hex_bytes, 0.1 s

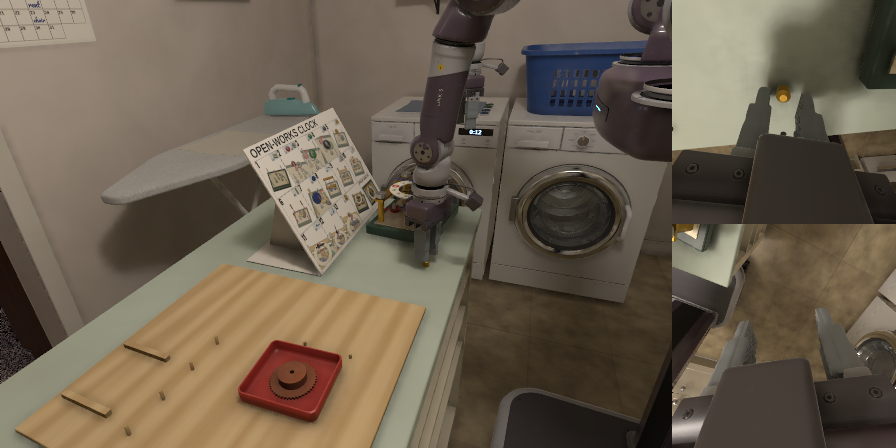R 337 266 1127, 0 100 0, -17 0 99, 60. L 163 443 742, -1 100 0, 69 0 73, 27. Base. Camera 478, -3 44 90, 100 6 0

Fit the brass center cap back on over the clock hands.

8008008008008008005D98007FE81E800800800B6F800800800
